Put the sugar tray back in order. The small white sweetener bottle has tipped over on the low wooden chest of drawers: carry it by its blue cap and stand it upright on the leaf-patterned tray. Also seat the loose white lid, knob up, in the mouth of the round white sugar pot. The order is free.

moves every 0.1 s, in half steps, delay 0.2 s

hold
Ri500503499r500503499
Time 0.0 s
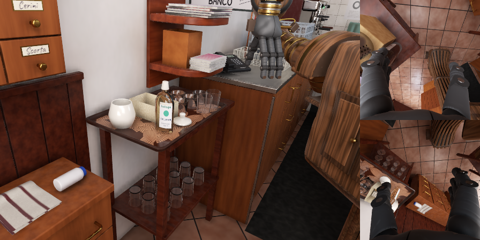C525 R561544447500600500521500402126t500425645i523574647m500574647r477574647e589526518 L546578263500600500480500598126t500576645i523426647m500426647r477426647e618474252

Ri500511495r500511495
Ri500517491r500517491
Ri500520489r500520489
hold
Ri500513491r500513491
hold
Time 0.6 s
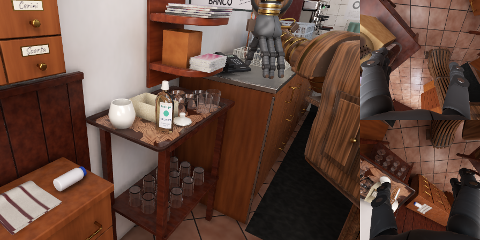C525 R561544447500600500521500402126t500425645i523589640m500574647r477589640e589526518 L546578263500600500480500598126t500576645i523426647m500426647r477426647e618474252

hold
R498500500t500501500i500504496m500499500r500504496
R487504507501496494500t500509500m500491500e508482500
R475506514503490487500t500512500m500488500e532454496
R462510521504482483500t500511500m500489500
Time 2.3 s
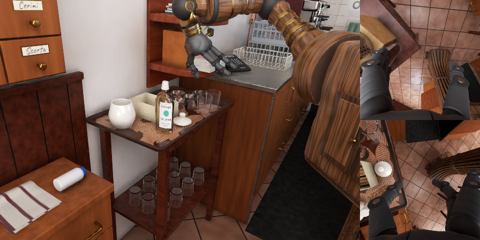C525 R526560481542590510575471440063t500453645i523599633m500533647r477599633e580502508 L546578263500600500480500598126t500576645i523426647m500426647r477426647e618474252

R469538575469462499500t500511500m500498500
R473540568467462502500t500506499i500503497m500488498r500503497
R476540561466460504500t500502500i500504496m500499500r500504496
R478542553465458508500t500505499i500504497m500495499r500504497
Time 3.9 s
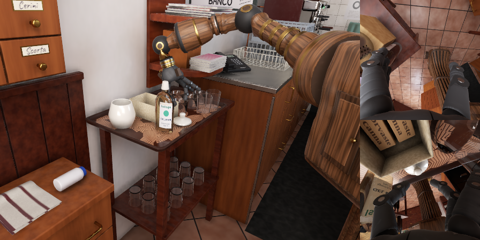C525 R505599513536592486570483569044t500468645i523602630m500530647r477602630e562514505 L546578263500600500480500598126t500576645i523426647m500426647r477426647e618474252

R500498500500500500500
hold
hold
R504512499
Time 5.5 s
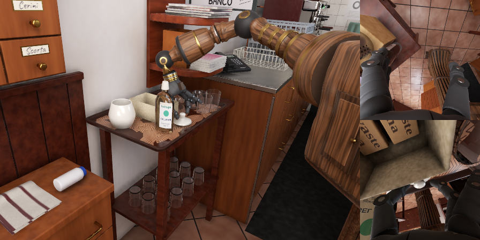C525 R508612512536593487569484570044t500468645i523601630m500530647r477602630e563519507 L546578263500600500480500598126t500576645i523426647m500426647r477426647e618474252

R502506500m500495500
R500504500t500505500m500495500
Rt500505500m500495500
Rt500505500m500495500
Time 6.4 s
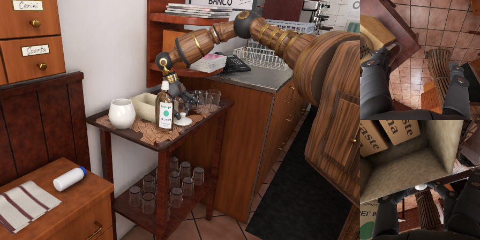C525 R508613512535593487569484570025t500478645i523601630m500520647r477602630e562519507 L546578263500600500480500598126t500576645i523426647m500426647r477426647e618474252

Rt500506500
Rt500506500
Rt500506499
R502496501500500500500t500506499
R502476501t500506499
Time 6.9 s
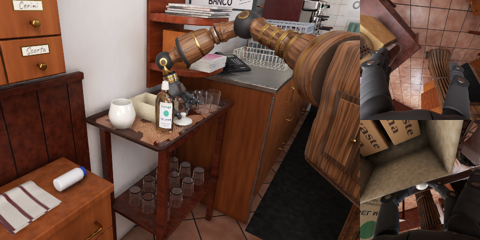C525 R508613512535593486569484570023t500482646i523601630m500522648r477602630e562519507 L546578263500600500480500598126t500576645i523426647m500426647r477426647e618474252

R502450501500502500500t500506498i500501499m500488496r500501499
R506434501499510496500t500517492i500498502m500470487r500498502 L502498500
R511428502496520491500t500526485i500495504m500456475r500495504
R506422509495532489500t500529482i500493506m500454472r500493506
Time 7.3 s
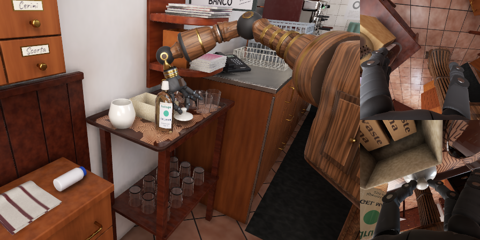C525 R508606512535593486570484569020t500485645i523601630m500522647r477601630e566519509 L546578263500600500480500598126t500576645i523426647m500426647r477426647e618474252

R499422513496540491500t500529483i500492506r500492506
R485428516499546496500i500494505r500494505
R472434521502552500500i500494504r500494504
R460444522502554501500i500494504r500494504
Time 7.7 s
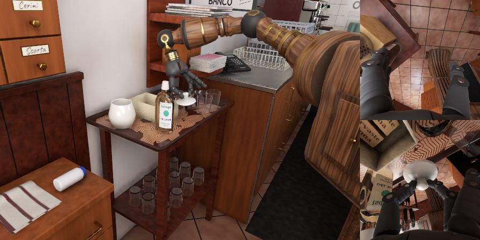C525 R509589514535590474585481549016t500486644i523594636m500520646r477594636e570518510 L546578263500600500480500598126t500576645i523426647m500426647r477426647e618474252

R450454522505552503500
R443462520507552502500i500495503r500495503
R439468519507554504500
R436474515505554505500
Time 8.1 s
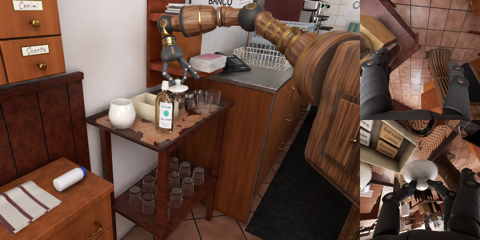C525 R499578519521591465598482511016t500486644i523588641m500520646r477588641e566512507 L546578263500600500480500598126t500576645i523426647m500426647r477426647e618474252

R435476511503552505500i500498501r500497501
R431480504503552505500
R427484497503554503500i500498501r500497501
R426488491501554504500i500498501r500496502
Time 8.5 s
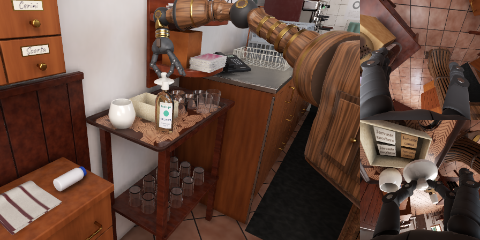C525 R484572521504593463594485470016t500486644i523585642m500520646r477584643e557509500 L546578263500600500480500598126t500576645i523426647m500426647r477426647e618474252

R426494485501554504500
R428502476499554502500i500498501r500496502
R430508465498552500500
R436516456498552500500
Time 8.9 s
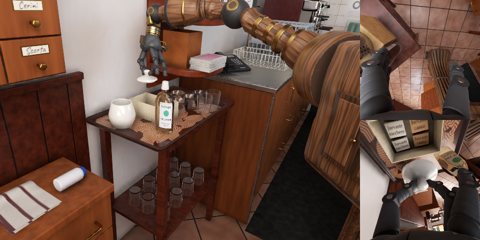C525 R467571518487593466574486435016t500486644i523583643m500520646r477580644e548510494 L546578263500600500480500598126t500576645i523426647m500426647r477426647e618474252

R442522448498550500500
R453528448498544499500i500498501
R464532453498538499500
R475534463500528500500
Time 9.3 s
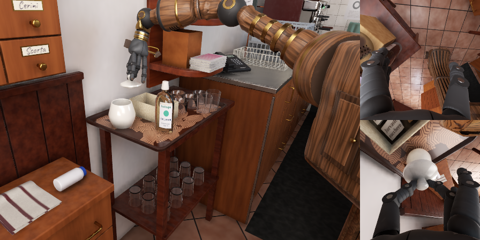C525 R453575509476593472544485412016t500486644i523582644m500520646r477578645e544508489 L546578263500600500480500598126t500576645i523426647m500426647r477426647e618474252

R483530473500518502500
R492518485499510502500
hold
R502500500500500500500
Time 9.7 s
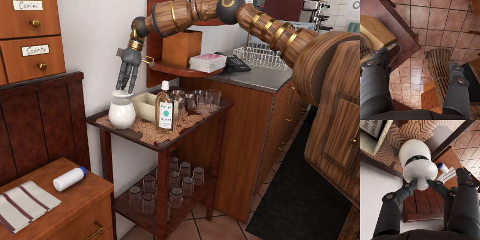C525 R447582501471593477527484405016t500486644i523580644m500520646r477578645e542506486 L546578263500600500480500598126t500576645i523426647m500426647r477426647e618474252

hold
R500500500
R498512500507500502500
R498526499513500503500
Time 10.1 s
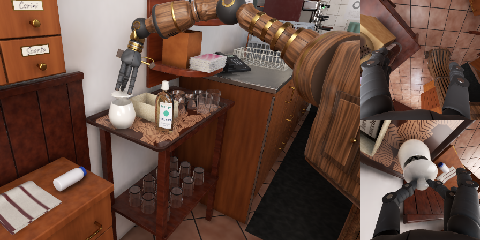C525 R447582501471593477526484405016t500486644i523580644m500520646r477578645e542506486 L546578263500600500480500598126t500576645i523426647m500426647r477426647e618474252

R498528499513500503500
R498524499
R500520500
R500516500502500500500
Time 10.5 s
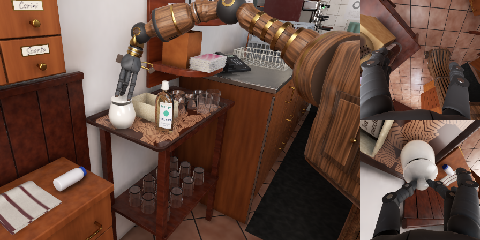C525 R447588501469594484526492404016t500486644i523580644m500520646r477578645e542505486 L546578263500600500480500598126t500576645i523426647m500426647r477426647e618474252

R502508501
R502502500
hold
hold
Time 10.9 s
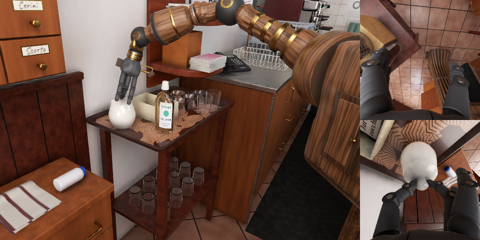C525 R447591501469594485526493404016t500487644i523580644m500520646r477578645e542507486 L546578263500600500480500598126t500576645i523426647m500426647r477426647e618474252

Rt500522489m500464482
Rt500508497m500487496
Rt500499500m500501500
Rt500498500m500502500
Rt500497500m500503500
Rt500496500m500503500
Rt500486500i500511494m500508500r500512494
Rt500488500i500513492m500505500r500514492
Ri500513492m500502500r500514492
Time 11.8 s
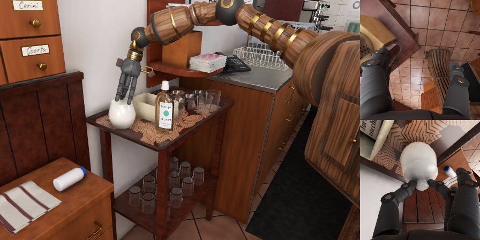C525 R447591501469594485526493404024t500483645i523580644m500524647r477578645e542507486 L546578263500600500480500598126t500576645i523426647m500426647r477426647e618474252

Rt500496500i500509494m500499500r500511492
Ri500509493m500498500r500511491
Rr500509493
Ri500507494
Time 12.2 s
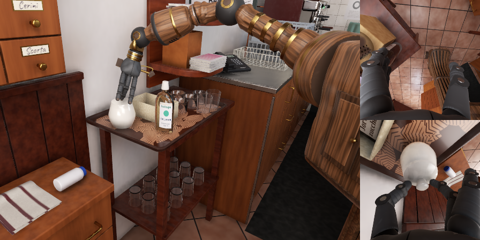C525 R447591501469594485526493404039t500472645i523595636m500528647r477593637e542507486 L546578263500600500480500598126t500576645i523426647m500426647r477426647e618474252

Ri500504496r500503497
Ri500504496r500501499
R500494502t500496500i500502498m500504500
R505474505t500492500m500507500
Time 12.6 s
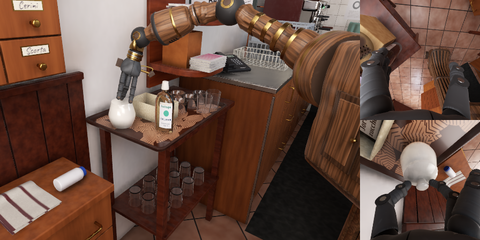C525 R447591501469594485526493404038t500472645i523601631m500527647r477602629e542507486 L546578263500600500480500598126t500576645i523426647m500426647r477426647e618474252

R510450508t500493500r500503497
R514428509498500500500
R514420509497502503500r500503497
R506434499488506511500
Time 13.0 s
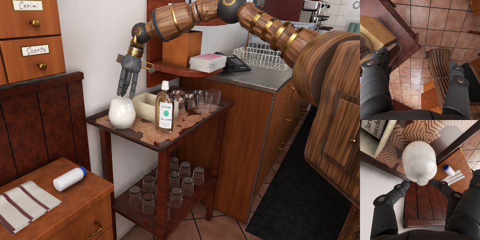C525 R447587502469594485526493404046t500468645i523603629m500531647r477600631e544504487 L546578263500600500480500598126t500576645i523426647m500426647r477426647e618474252

R495456487479510517500
R488474482476510518500
R485484479474512521500
R484490477474512521500
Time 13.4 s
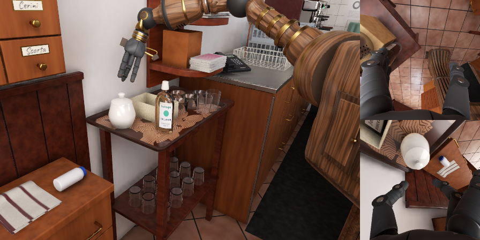C525 R448571501461589478523486404051t500465645i523603629m500534647r477600631e552500492 L546578263500600500480500598126t500576645i523426647m500426647r477426647e618474252

R486490477474512521500
R486492475474512521500
R486494475476514520500
R486494475476514520500
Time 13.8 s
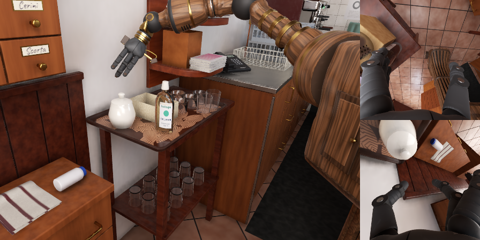C525 R445568497448579467518473405051t500465645i523603629m500534647r477600631e557502497 L546578263500600500480500598126t500576645i523426647m500426647r477426647e618474252

R487496472474514521500
R487498472476516520500
R490496474476518520500
R493496471476518518500
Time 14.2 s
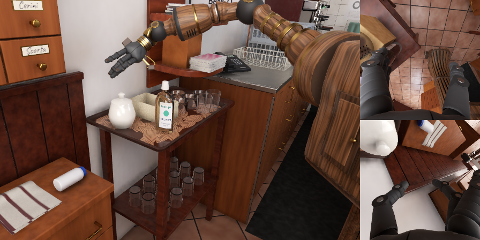C525 R441567490432561460513455411051t500465645i523603629m500534647r477600631e562507503 L546578263500600500480500598126t500576645i523426647m500426647r477426647e618474252

R497496470477520516500
R501496471479522513500
R503496470478524511500
R506494472481522509500
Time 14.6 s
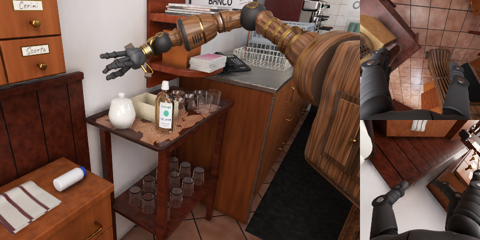C525 R439566484419544461507442419051t500465645i523603629m500534647r477600631e567512508 L546578263500600500480500598126t500576645i523426647m500426647r477426647e618474252

R507492476485520506500
R506490482489518505500
R509494486492514500500e513518509
R508498492495508497500
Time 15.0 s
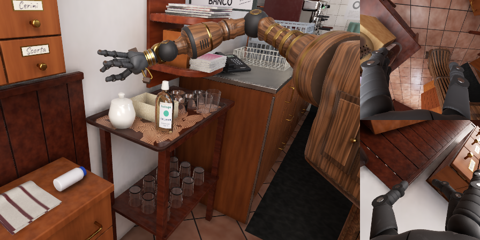C525 R439564478410533471498431428051t500465645i523603629m500534647r477600631e571518511 L546578263500600500480500598126t500576645i523426647m500426647r477426647e618474252

hold
hold
hold
R502500500
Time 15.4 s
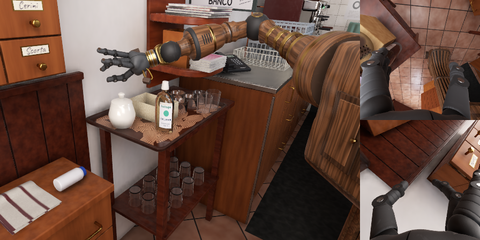C525 R440564476409533476492428431051t500465645i523603629m500534647r477600631e573521512 L546578263500600500480500598126t500576645i523426647m500426647r477426647e618474252

hold
R503500503496504501500
R505502505492508500500
R507506504490512500500
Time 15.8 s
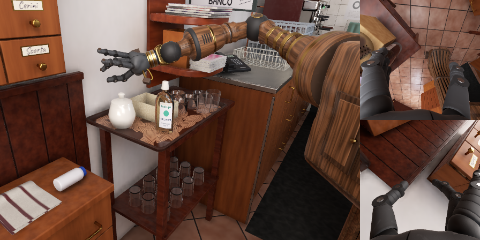C525 R441564476409533476493428431051t500465645i523603629m500534647r477600631e573521512 L546578263500600500480500598126t500576645i523426647m500426647r477426647e618474252

R509508504485514499500
R510508500481516498500
R513510493481516496500e517570510
R515512486481516496500e510580506
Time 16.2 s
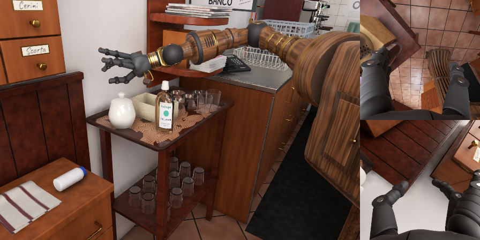C525 R442565477407531481487423438051t500465645i523603629m500534647r477600631e576529515 L546578263500600500480500598126t500576645i523426647m500426647r477426647e618474252

R515512476481514496500e506578499
R513510470480510494500
R511508469482508494500
R510504471485506495500
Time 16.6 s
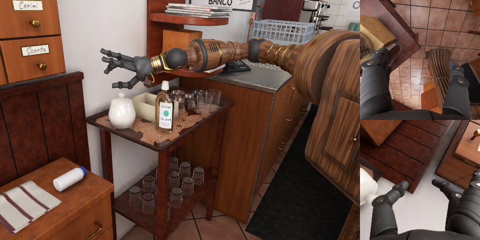C525 R445567474406531487478415452051t500465645i523603629m500534647r477600631e578545516 L546578263500600500480500598126t500576645i523426647m500426647r477426647e618474252

R510504473489504496500
R507502480493502496500
R504500489
R501500496498500500500
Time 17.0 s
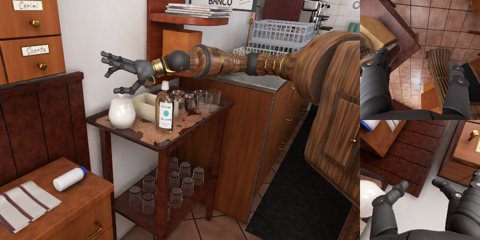C525 R447569468407534488472411464051t500465645i523603629m500534647r477600631e578557514 L546578263500600500480500598126t500576645i523426647m500426647r477426647e618474252

hold
hold
R500498502
hold
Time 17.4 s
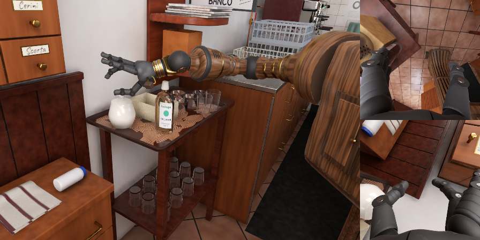C525 R447569466407534487472411466051t500465645i523603629m500534647r477600631e577560513 L546578263500600500480500598126t500576645i523426647m500426647r477426647e618474252

R500504500498502499500
R497516495493510498500
R493530489491516496500
R490540482488520493500
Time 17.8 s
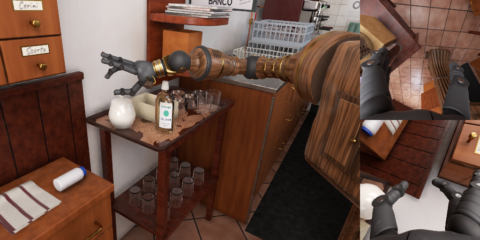C525 R447570466407535488471410466051t500465645i523603629m500534647r477600631e577560513 L546578263500600500480500598126t500576645i523426647m500426647r477426647e618474252

R486544477485522489500
R483550473484524485500
R481556474485528481500
R479560472482530478500
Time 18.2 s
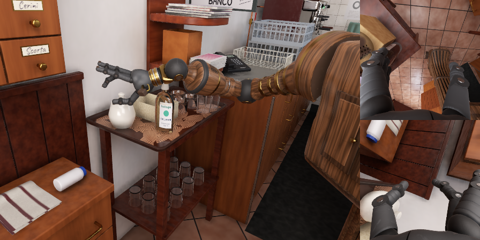C525 R445578463408539497462410480051t500465645i523603629m500534647r477600631e571584500 L546578263500600500480500598126t500576645i523426647m500426647r477426647e618474252

R475566471479532472500
R469572473478532466500
R465574475475528463500
R464574478472524461500
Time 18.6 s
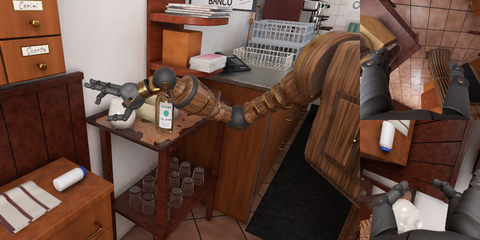C525 R441590458415553508447415499051t500465645i523603629m500534647r477600631e559602475 L546578263500600500480500598126t500576645i523426647m500426647r477426647e618474252

R465576482468520462500
R464574486466516463500
R465572490467514465500
R469568491466510471500
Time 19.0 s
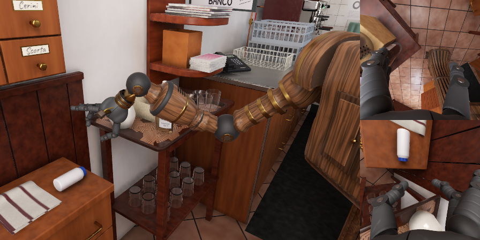C525 R433609452439579509426440530051t500465645i523603629m500534647r477600631e545601457 L546578263500600500480500598126t500576645i523426647m500426647r477426647e618474252

R476560495470508478500
R479552499473506484500
R485542499479504489500
R490532500486504493500
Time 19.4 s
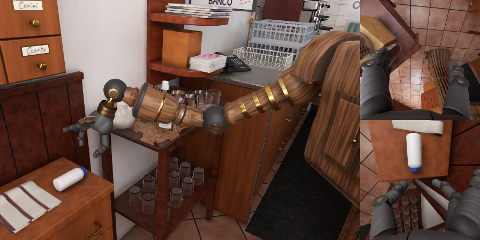C525 R426625450459591492418468548051t500465645i523603629m500534647r477600631e534591452 L546578263500600500480500598126t500576645i523426647m500426647r477426647e618474252

R496518501
R500504500498500500500
hold
hold
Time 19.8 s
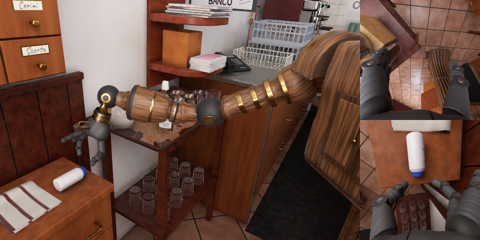C525 R424632449465592483418479553051t500465645i523603629m500534647r477600631e530585451 L546578263500600500480500598126t500576645i523426647m500426647r477426647e618474252

R495516495
R489534488
R488540486
R489534490500500502500
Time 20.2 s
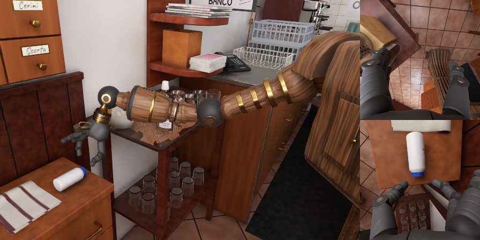C525 R423634449465592482418479553051t500465645i523603629m500534647r477600631e529585450 L546578263500600500480500598126t500576645i523426647m500426647r477426647e618474252

R492528494
R495522495
hold
R500502500
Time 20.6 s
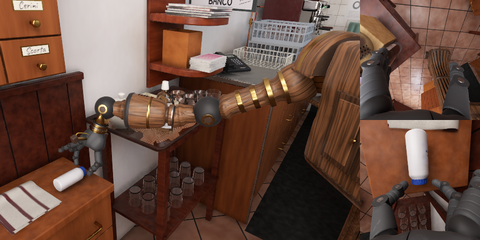C525 R421641447464592482418478553051t500465645i523603629m500534647r477600631e527582447 L546578263500600500480500598126t500576645i523426647m500426647r477426647e618474252

hold
hold
R500500500
hold
R500500500t500505500m500495500r500502498
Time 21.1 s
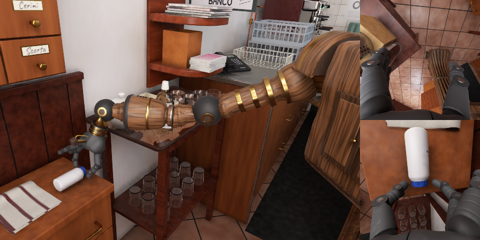C525 R421643446464592482418478553051t500465645i523603629m500534647r477600631e527581447 L546578263500600500480500598126t500576645i523426647m500426647r477426647e618474252

R500502500
R500502500t500505500m500495500
R500502498502500500500t500505500m500494500r500503497
Rt500505500m500494500
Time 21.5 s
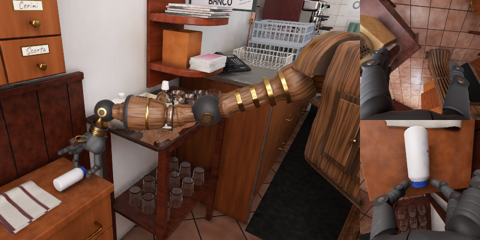C525 R421644446464592482418478553045t500468645i523603629m500530647r477599632e526581447 L546578263500600500480500598126t500576645i523426647m500426647r477426647e618474252

R500500500500500500500t500505500m500494500
Rt500505500m500494500
R500498502t500505500m500494500
Rt500505498i500499501m500491497r500503497
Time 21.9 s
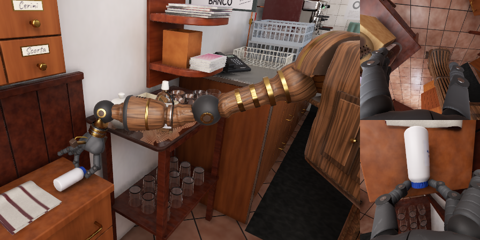C525 R420644446464592483418478553034t500473645i523603629m500524647r477599632e526581446 L546578263500600500480500598126t500576645i523426647m500426647r477426647e618474252

Rt500517494i500495504m500474489r500501499
Rt500527488i500494505m500459477r500498502
Rt500531486i500494505m500457474r500495504
Rt500531486i500494505m500457475r500494504
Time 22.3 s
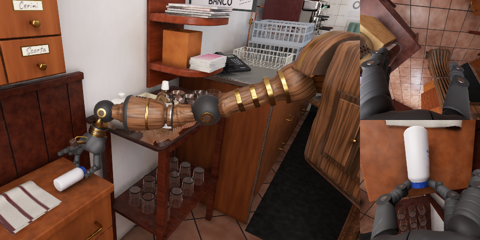C525 R420644446464592483418478553030t500475645i523600631m500522646r477598633e526581446 L546578263500600500480500598126t500576645i523426647m500426647r477426647e618474252

Ri500494505r500494504
Ri500493505r500495504
Ri500493504r500493504
hold
